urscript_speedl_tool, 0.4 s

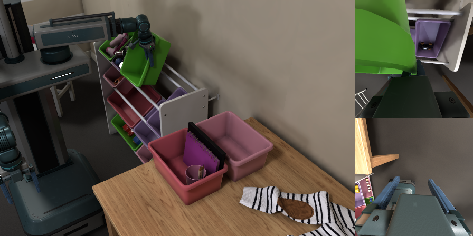R -536 948 848, 0 100 0, -85 0 -53, 80. L -164 944 1714, 8 98 16, 66 7 -75, 13. Camera 1854, -2 60 80, 100 3 0

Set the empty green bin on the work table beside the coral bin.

speedl(in_tool([0.000, 0.000, 0.000, 0.00, 0.00, 0.00]), a=5) # right
rq_move(0) # right
speedl(in_tool([-0.173, 0.096, -0.027, 0.06, -0.48, -0.30]), a=5) # left
rq_move(254) # left
